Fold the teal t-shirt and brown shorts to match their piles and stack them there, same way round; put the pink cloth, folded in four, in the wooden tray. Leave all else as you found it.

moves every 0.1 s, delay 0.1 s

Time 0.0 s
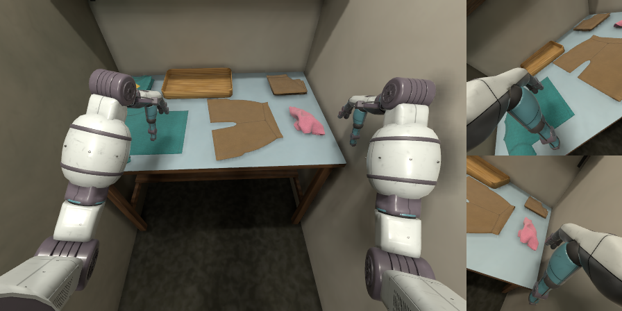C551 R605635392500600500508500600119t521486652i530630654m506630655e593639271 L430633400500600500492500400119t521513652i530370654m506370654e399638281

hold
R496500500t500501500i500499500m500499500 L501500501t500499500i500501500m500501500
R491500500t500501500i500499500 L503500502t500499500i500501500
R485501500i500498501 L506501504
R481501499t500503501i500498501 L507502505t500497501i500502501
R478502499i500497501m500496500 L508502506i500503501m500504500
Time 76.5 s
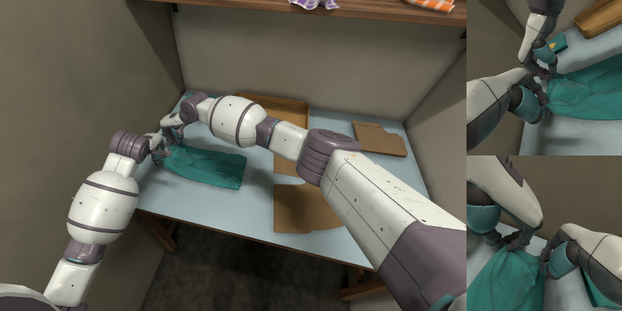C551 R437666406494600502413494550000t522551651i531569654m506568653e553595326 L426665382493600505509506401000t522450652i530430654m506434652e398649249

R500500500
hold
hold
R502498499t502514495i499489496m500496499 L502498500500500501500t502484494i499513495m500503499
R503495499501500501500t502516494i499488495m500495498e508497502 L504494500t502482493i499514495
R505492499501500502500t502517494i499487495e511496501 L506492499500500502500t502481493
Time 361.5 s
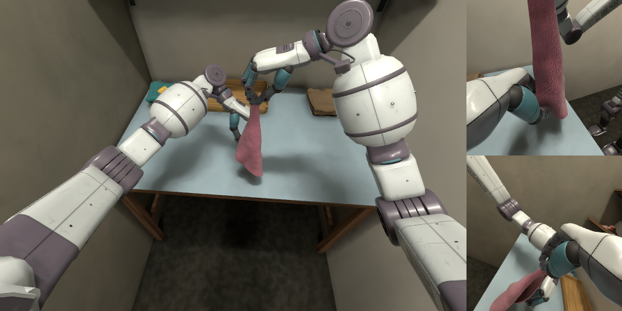C551 R516588371475597505405474520000t522554650i530568652m506568652e601616296 L510644384502589453401509512000t522452652i530431655m506434653e423609324

R504502494500507500500 L503497508503499499500
R504503493500507501500 L504496509504499499500i499513495
R505504494500508501500 L504496509504499500500
R506504493500508500500e504509487 L505495509504499500500
R506505493500509500500 L505495510505499500500
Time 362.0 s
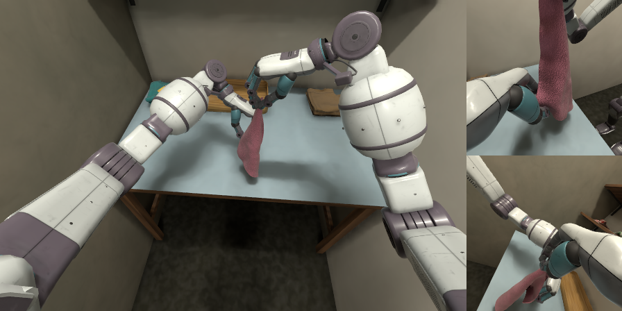C551 R518590368475596509409473532000t522554650i530568652m506568653e604620290 L512642389503591459401508511000t522452652i530431655m505435653e425607326

R506506493500510500500 L505494511505499500500
R506507492500511500500 L506493511505498500500
R506506493501511500500 L507493511505498499500
R507507493501511500500 L507493510505499499500
R507507493500512501500 L506492510505499500500
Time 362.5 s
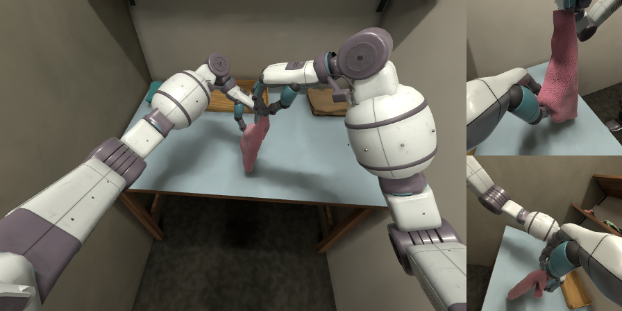C551 R522593365477596514417473549000t522554650i530568652m506568653e607625282 L515639396505594468401508509000t522452652i530431655m505434653e426604328

R507508494500512501500 L507491510506498500500
R507509494500512500500 L507491510506498500500
R507509494500513500500 L507490510506498500500
R507509495501514500500 L508489510506498500500
R508510495501514500500 L508490510506498500500
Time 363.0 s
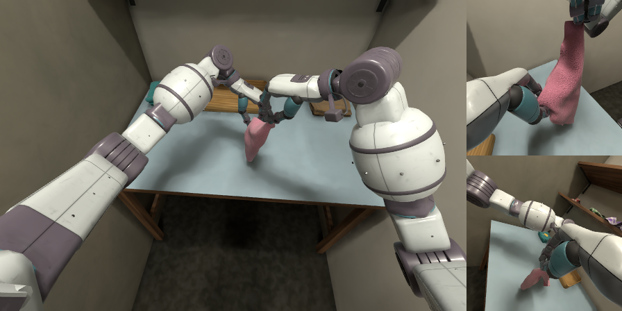C551 R526597361480596519431473567000t522554650i530568652m506568653e609630272 L519634401506597478400507506000t521452652i530431655m505434653e428602330

R508510496501514500500 L508491508505499499500
R508510497500514500500 L508490508505499499500
R507510497500515500500e492512486 L509490508506498500500
R507510498501515500500 L509489508506498500500
R507511498501515499500 L509489507505498500500
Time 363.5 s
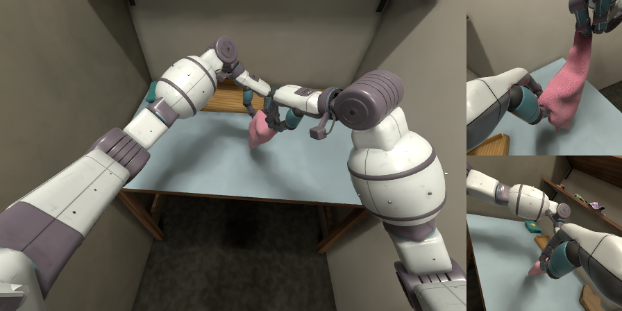C551 R530603360485596524451472583000t522554650i530568652m506568653e607636263 L524629406507599488400507504000t521452652i530431655m505434653e429600331

R507510499500515499500t502511496 L509489506505498500500
R507510500500515500500 L510490506505498500500
R507510500501515500500 L509492506505498500500
R507510500501515499500 L509491505505499500500
R507508501500515499500m500495498 L509491505505499500500
